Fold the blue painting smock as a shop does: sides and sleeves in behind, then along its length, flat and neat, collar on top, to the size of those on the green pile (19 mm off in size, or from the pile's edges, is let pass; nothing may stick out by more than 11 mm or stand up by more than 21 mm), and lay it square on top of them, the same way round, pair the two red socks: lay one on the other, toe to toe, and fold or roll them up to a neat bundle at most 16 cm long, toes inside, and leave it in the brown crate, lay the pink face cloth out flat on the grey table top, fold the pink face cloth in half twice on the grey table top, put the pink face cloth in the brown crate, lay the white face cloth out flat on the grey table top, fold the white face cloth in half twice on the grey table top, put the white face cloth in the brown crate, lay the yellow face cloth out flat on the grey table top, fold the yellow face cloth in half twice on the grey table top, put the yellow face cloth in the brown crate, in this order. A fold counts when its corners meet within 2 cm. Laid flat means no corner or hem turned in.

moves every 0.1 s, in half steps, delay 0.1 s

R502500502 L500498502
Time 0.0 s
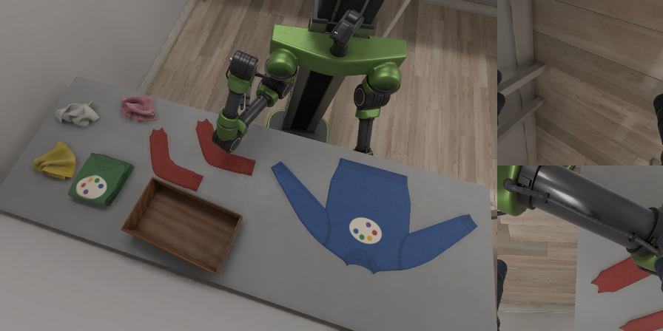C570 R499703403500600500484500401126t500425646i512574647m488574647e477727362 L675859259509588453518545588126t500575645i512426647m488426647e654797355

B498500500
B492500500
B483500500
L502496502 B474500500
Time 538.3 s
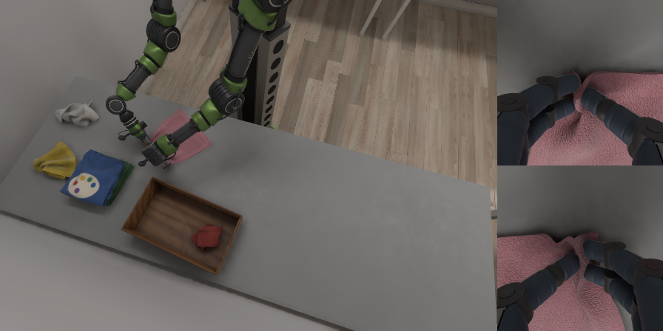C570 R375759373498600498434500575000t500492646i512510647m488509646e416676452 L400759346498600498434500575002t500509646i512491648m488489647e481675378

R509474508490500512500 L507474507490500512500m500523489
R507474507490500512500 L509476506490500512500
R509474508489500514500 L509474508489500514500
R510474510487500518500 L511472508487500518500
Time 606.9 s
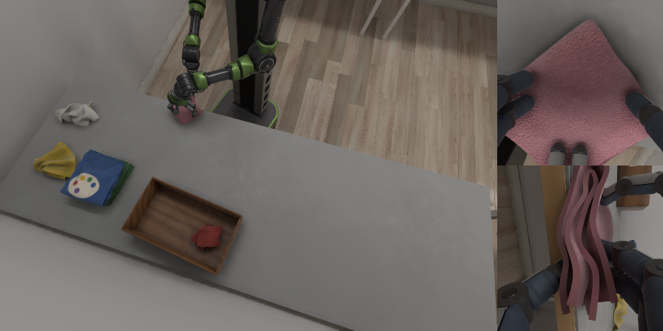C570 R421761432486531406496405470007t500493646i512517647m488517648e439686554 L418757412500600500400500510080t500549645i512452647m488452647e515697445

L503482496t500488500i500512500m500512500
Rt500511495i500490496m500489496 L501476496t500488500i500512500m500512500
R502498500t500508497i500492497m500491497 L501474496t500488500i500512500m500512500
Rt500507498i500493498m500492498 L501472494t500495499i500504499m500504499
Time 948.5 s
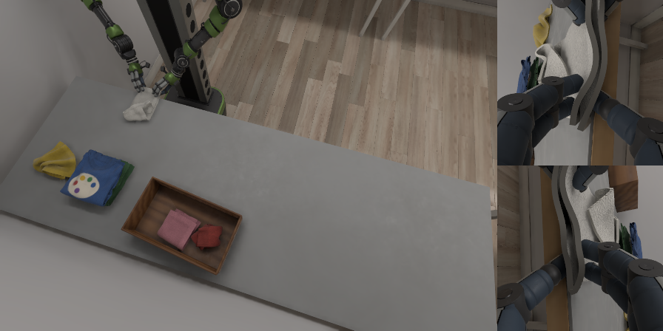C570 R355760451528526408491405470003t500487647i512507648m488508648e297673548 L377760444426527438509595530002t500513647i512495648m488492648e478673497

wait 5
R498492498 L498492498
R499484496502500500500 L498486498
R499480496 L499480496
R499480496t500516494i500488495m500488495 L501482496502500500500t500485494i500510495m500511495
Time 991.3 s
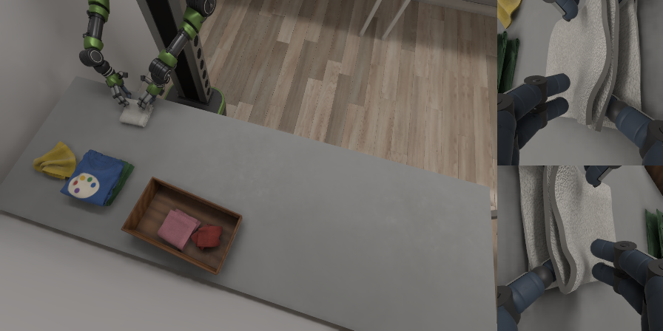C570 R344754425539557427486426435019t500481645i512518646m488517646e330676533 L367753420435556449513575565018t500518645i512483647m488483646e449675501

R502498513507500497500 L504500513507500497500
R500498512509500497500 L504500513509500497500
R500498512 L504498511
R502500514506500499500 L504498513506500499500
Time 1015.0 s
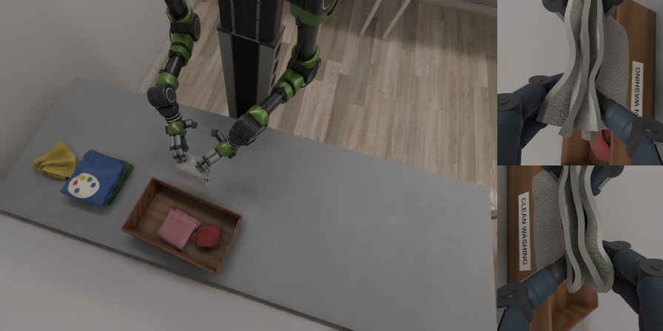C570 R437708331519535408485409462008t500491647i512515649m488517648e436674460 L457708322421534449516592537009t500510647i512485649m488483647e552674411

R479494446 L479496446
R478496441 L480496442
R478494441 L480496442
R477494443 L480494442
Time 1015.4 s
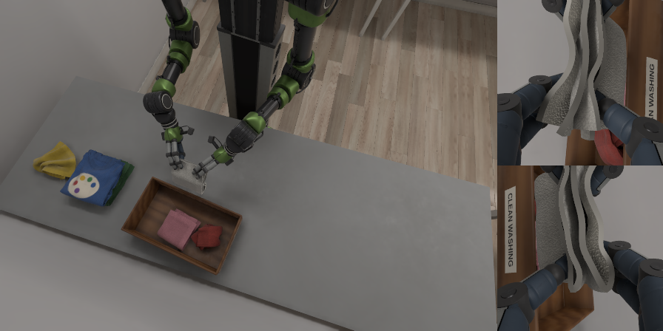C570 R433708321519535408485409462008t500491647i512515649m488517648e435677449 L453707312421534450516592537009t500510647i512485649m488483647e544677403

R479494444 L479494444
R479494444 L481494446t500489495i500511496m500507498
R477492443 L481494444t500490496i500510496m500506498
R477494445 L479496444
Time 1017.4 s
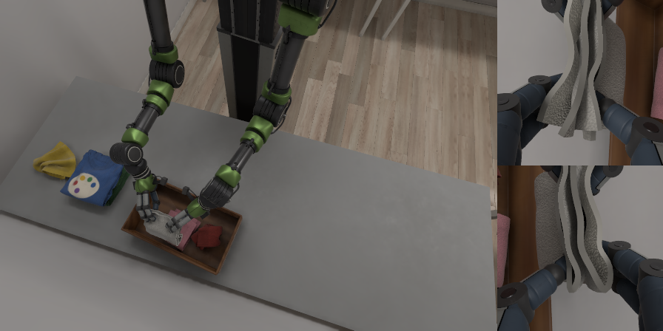C570 R414710275519535408484409462008t500491647i512515649m488517648e424674403 L434710266421534450516592537007t500509647i512485648m488484647e519674363

R492526486t500510495i500489496m500492497 L494526485
R493526485t500511495m500491497 L494526485
R493526485t500509496i500490496m500493497 L494526485
R492524486t500510495m500492497 L494524485
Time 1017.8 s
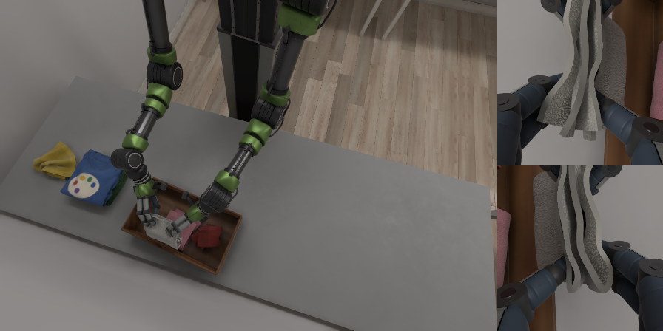C570 R413715272519535408484409462008t500491647i512514648m488517648e423673399 L433715263421534449516592537007t500509647i512485648m488484647e517673360

R495516491t500511495i500489496 L497518491
Rt500513495i500488496m500491497
Rt500514494i500487495m500490496
Rt500515494m500489496 L502496502
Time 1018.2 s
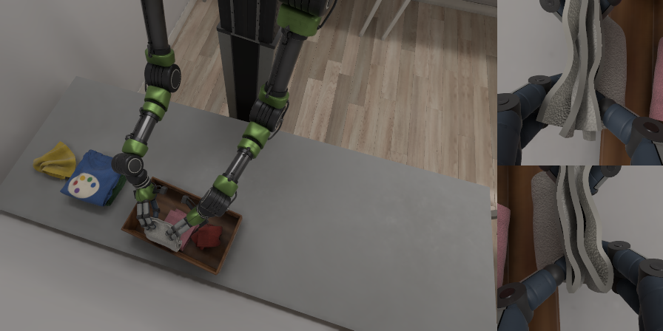C570 R412718270519535408484409462008t500491647i512514648m488516647e422672397 L432718261421534449516592537007t500509647i512485648m488484647e516672358

Rt500515493i500486495
hold
Rt500513494i500487495m500490496
Rt500510496i500490497m500493498
Rt500509497i500491497m500494498 L502500502
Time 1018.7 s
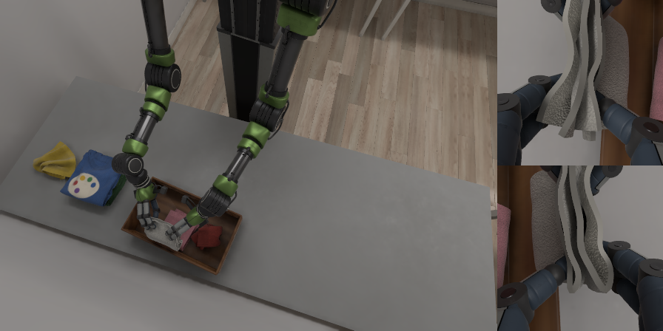C570 R412718270519535408485409462007t500491647i512514648m488516647e422672397 L432718261421534449516592537007t500509647i512485648m488484647e516672358

R500504502 L502506502502500498500
R502512502502500498500 L502512502
R502518502t500509496 L502518500502500498500
R500520502502500498500 L502520500502500498500
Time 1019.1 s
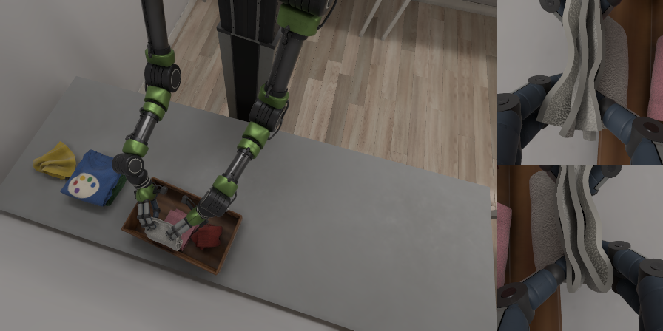C570 R412719270519535408484409462008t500491647i512515648m488517647e422672397 L432719262421535450516591538007t500509647i512485648m488484647e516672357

R500520502502500498500 L502520502
R500520502m500493498 L502520502504500499500
R502520502504502499500t500510495i500490496m500492497 L502520502
R502520502t500509496m500493498 L502518500504500499500t500488495i500512496m500507498
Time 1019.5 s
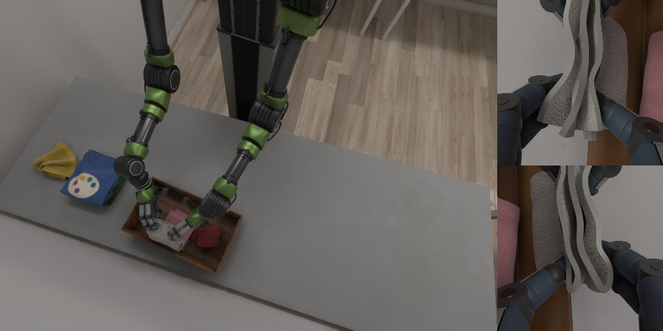C570 R412723270519536409483410460008t500491647i512515648m488517647e422671396 L432723261421536450517590539007t500509647i512485648m488484647e516671356

R502518502504500499500 L502520500t500490496i500510497m500505499
R501520504i500491497 L504518503502500498500
R503516507505500497500 L505518507505500497500t500490496
R504514513507500497500 L506512513507500497500
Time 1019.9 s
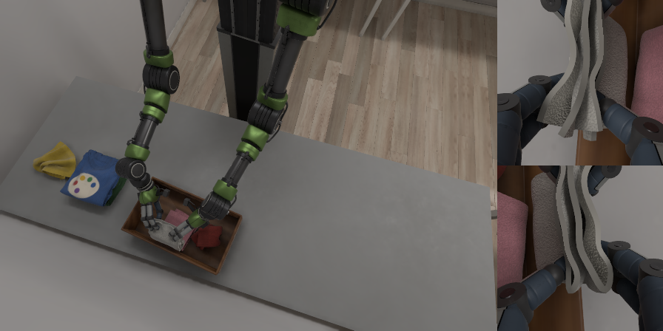C570 R412727270519538410483411459008t500490647i512514648m488517647e422671394 L432727261421538451517589541008t500510647i512485648m488484647e515671355

R506510515509500497500 L507510515509500495500
R507510519509500497500 L507510517509500495500
R507508517509500495500 L507510517509500495500
R507508517509500495500 L507510517509500495500
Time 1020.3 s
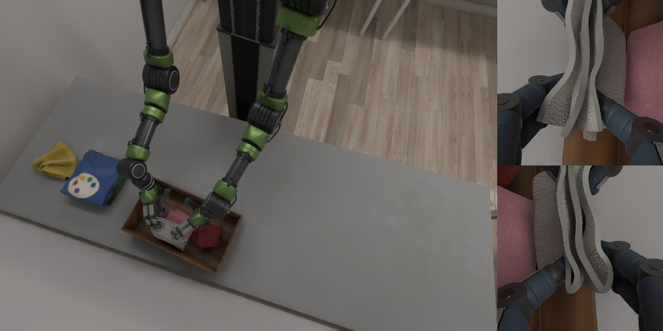C570 R413730272520542411481413455008t500490647i512514648m488517647e422671395 L433730263422542453519587546008t500510647i512485648m488484647e515671355

R505508517509500495500 L507508517509500495500
R505510517509500495500 L507508517509500495500
R505510517511500496500 L507510515509500497500
R506512515511500496500 L506512515509500495500
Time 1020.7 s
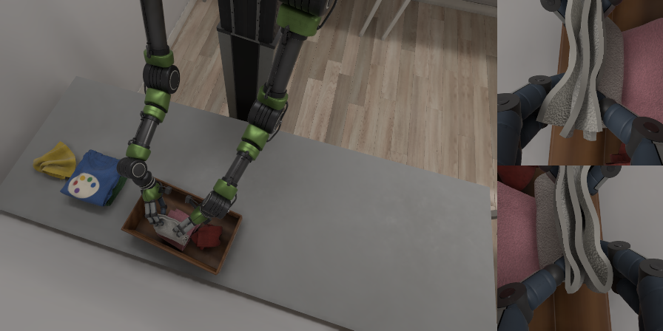C570 R414732275521547414478417449008t500490647i512514648m488516647e422671395 L434732267424547456522583551008t500510647i512485648m488484647e515671356

R506512515511500496500 L506514513509500495500
R506514515509500495500t500510496 L506514515511500496500
R506514515509500495500 L507514515511500496500
R507514515511500496500 L507514515511500496500
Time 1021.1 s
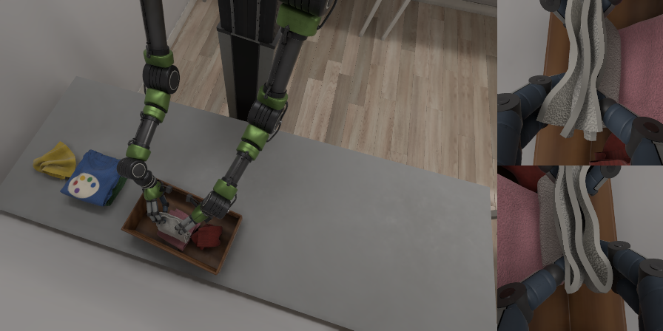C570 R415734277523551417477420444008t500490647i512514648m488516647e422671395 L435735269425551458524580555008t500510648i512485648m488484647e515671355

R507514515511500496500 L507514515511500496500
R506514515511500496500 L508514514511500496500
R504514513511500496500 L506514511511500496500
R504514511511500496500 L504514511509500495500
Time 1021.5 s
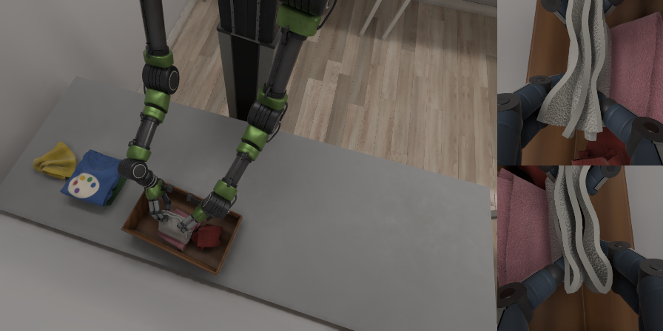C570 R416738280524556420474425440008t500490647i512514648m488516647e421670394 L436738271426555462525575561008t500510648i512485648m488484647e515670355

R505514509511500496500 L505514509509500495500
R503514509509500495500 L505514509509500493500
R503514509511500496500 L505514509511500494500
R502514511511500496500 L505514509511500496500
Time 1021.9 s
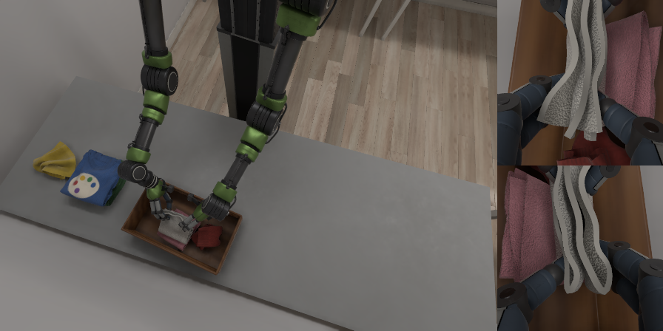C570 R417741281525560424473429435008t500490647i512514648m488516647e421669392 L437741273428560465527571565008t500510648i512485648m488484647e514670353

R503514509511500496500 L505514509511500496500
R505514509509500495500 L505512509511500496500
R503514509509500495500 L503512509509500495500
R503514509509500495500 L503514507509500497500
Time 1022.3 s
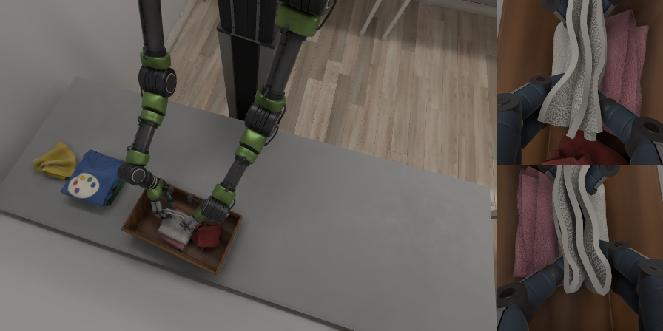C570 R417744282527564428471434431008t500490647i512514648m488516647e420668389 L437744274430564469529566570008t500510648i512485648m488484647e512668351

R503512507509500497500 L503514507507500497500
R503512505507500497500 L503512505507500497500
R503512505507500497500 L503512505507500497500
R501512504507500497500 L503512505507500497500
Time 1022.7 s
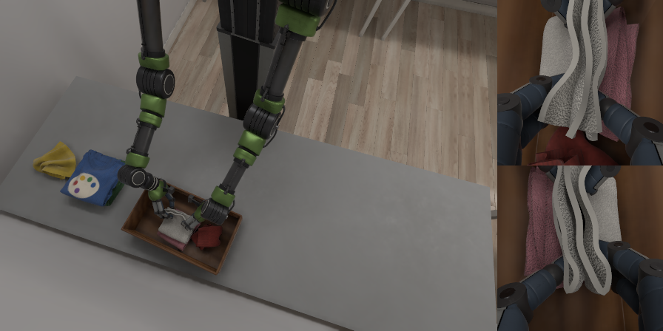C570 R418747284529567432469439427008t500490647i512514648m488516647e419666386 L438747275431567473531561573008t500510648i512486648m488484647e511666348

R501508504 L504508503507500497500
L502504502
Ri500491497 L502500502
Rt500510496
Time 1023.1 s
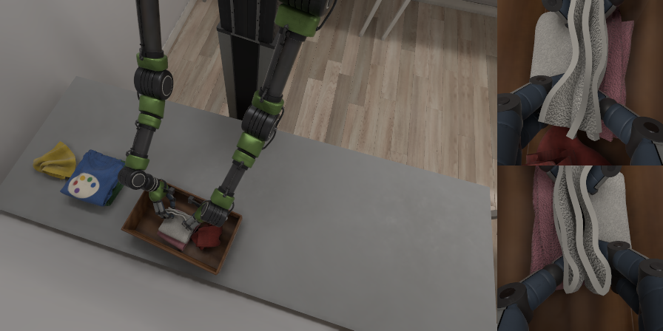C570 R418748284529568433469441426008t500490647i512514648m488516647e418665385 L438748275432568475531559575008t500510648i512486648m488484647e510665346

Rt500511496i500490497m500493498 Lt500488495i500510497m500506498
R500498502t500512495m500492497 Lt500486494i500511496m500507497
Rt500513494i500489496m500491497 Lt500485493i500512496m500508497
R500498500t500512495i500490496m500492497 L500498500t500487494i500511496m500507498
R500498498t500504496i500496497m500497498 L498498498t500495496i500505498m500503499
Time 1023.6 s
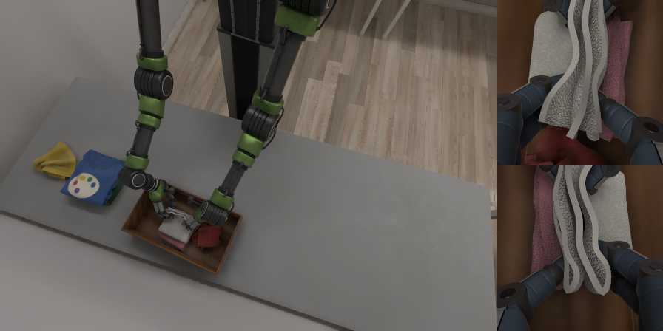C570 R418749284529569433469441426007t500490647i512513648m488516647e418665384 L438748275432569475531558575008t500510648i512486648m488484647e510665346

R501498494t500494498i500503498m500501499 L497496495t500506498i500498499m500499500
R499496494t500490499i500505499m500503500 L497494495t500509498i500495499m500497500
R499494494t500491499i500506499m500504500 L499494496t500509498i500494499m500496500
R499492496t500493499i500505500 L499492496t500507498i500495499m500496500
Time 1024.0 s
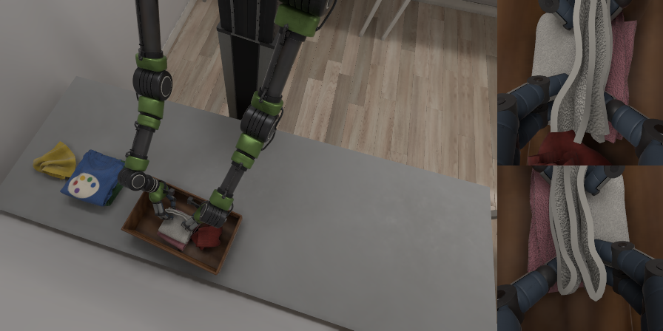C570 R418748283529569433469441426017t500483646i512517646m488517646e418664383 L437748274432569475531558575017t500517646i512483647m488483647e509664344

R498492498t500497500i500502500 L499494496t500504499i500498500m500498500
R498494498t500499500m500501500 L498494498t500501500
Rt500502500i500499500m500499500 Lt500498500i500502500m500502500
Rt500506498i500496499m500496499 Lt500493499i500505499m500505499
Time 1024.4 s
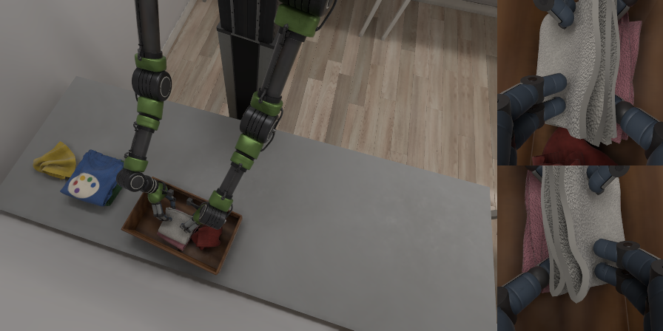C570 R417748282529569433469441426024t500478645i512520646m488520646e418664382 L437747273432569475531558575025t500522645i512480647m488480647e509663343

Rt500509497i500494498m500493498 Lt500489496i500508497m500509497
Lt500490497i500508498
Rt500503499i500497499m500496499 Lt500495499i500504499m500505499
Rt500500501i500499500m500499500 Lt500500501i500501500m500501500
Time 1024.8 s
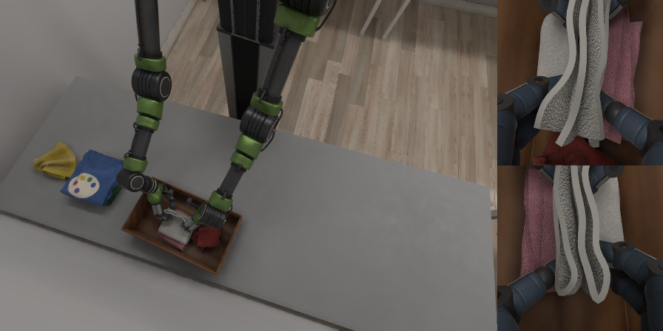C570 R417748282529569433469441426013t500485643i512516645m488515645e418663382 L437747273432569475531558575011t500514643i512486645m488486645e508663343

Rt500499501i500500501m500500501 Lt500501501
Rt500498501m500501501 Lt500501501m500501500
Lt500501501i500500501m500500501
Lt500501501
R501496504 L501496504
Rt500499501i500501500
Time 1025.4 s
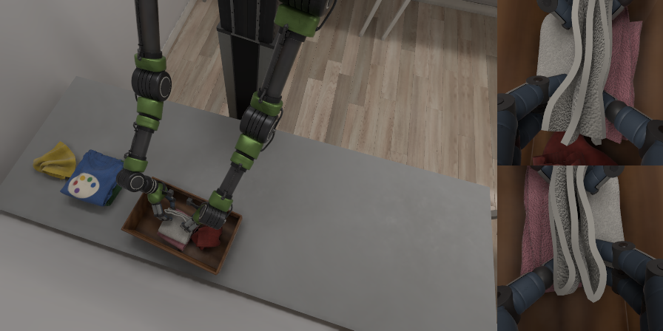C570 R417748282529569433469441426016t500483644i512516646m488516646e418664382 L437747273432569475531558575015t500517645i512484647m488485647e509664344

hold
hold
L502498502
R501498504502500498500 L504498503
R499498506505500497500 L508498503504500499500
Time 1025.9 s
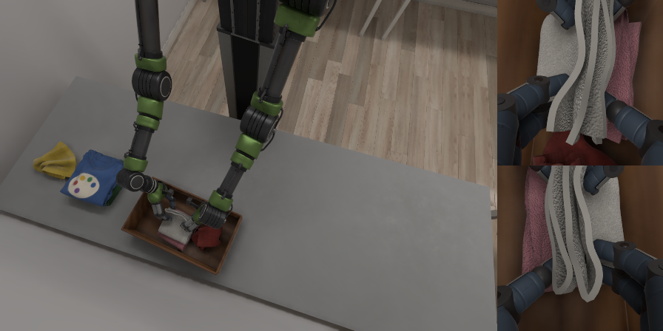C570 R417747282529569433469441425018t500482645i512517646m488516646e418664382 L437747274432569475531558575016t500517645i512485647m488485647e509664344

R496498510509500497500 L509498506507500497500
R494498511509500495500 L511498504509500495500
R494498513511500496500 L511498504511500496500
R494498513511500496500 L511498504511500496500
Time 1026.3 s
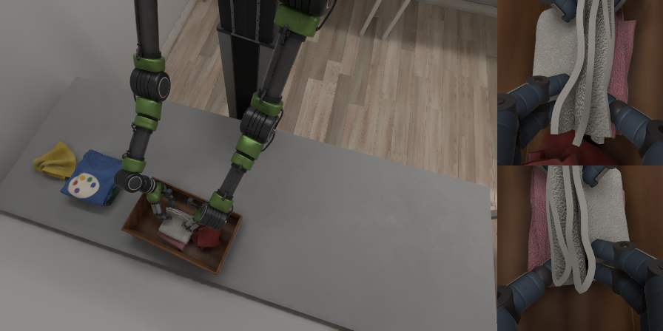C570 R417748283531571437467446423018t500482645i512517646m488516646e417663381 L439747274433571478532555577016t500517645i512485647m488485647e509663343

R494498513511500496500 L511498506511500496500
R494498513509500495500 L513498504509500495500
R494498513509500495500 L515498505511500496500
R492496513511500496500 L518498503511500496500
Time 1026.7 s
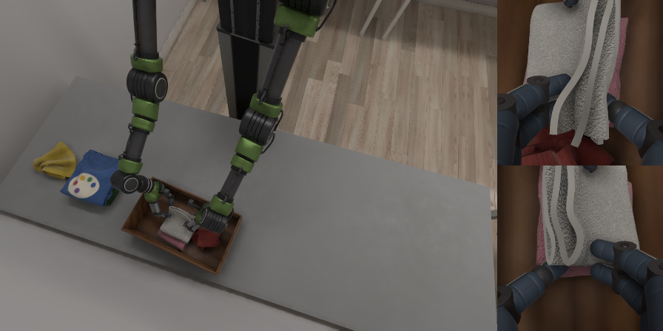C570 R415748285533574441466452419018t500482645i512517646m488516646e415661379 L441747275435574483534549581016t500517645i512485647m488485647e508661340

R492496513511500496500t500498500i500502500m500503500 L518496503511500496500
R491496515511500496500 L518496503509500495500
R489496514509500497500 L516496503509500495500
R490492512 L514492502
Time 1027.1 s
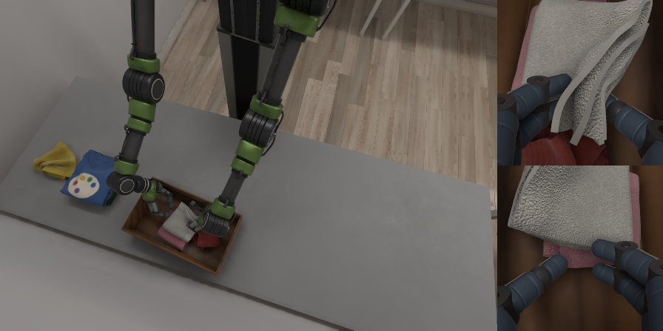C570 R413748288535577447465458416022t500480646i512519646m488518646e413659376 L444747275437577488535542584016t500517645i512485647m488485647e508659337

R490490510 L514488502
R492488511 L514486502
R492486511 L512486502
R490486508 L512488502
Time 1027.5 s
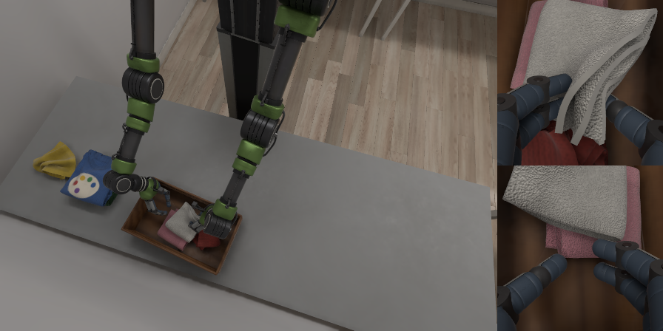C570 R412746289535578448465459416022t500480646i512519646m488519646e413660378 L446746275438577489535541584016t500517645i512485647m488485647e509661338

R492484509 L510486500498500500500
R495478507496500501500 L508478501493500503500
R497470508489500504500 L506470503491500505500
R499466506487500506500 L505466505489500506500
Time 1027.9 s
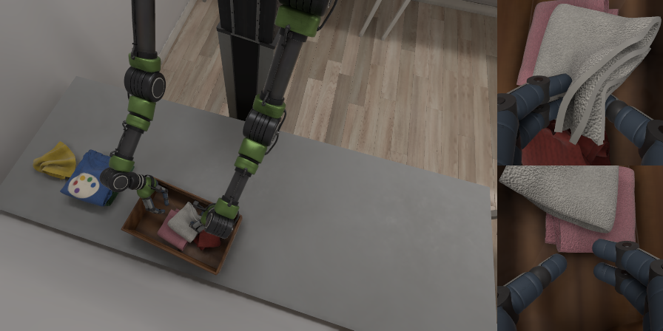C570 R410743290535577447465458416022t500480646i512519646m488519646e413662381 L447743275437577487535543583016t500517645i512485647m488485647e511662340

R501464508487500506500 L506462503487500506500
R499464506487500506500 L506464503487500506500
R499466504487500504500 L506466503487500506500
R499466504487500504500 L506466503487500506500
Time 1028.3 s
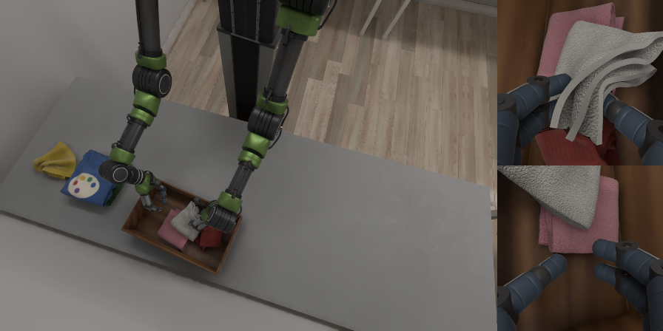C570 R410736291532573440467449421022t500480646i512519646m488519646e416668390 L448736275434573481533551579016t500517645i512485647m488485647e515668348

R501466506485500506500 L505464505487500506500
R502464513485500507500 L506462511485500507500
R503460517483500507500 L509462518483500507500
R504460521481500507500 L509460520480500509500
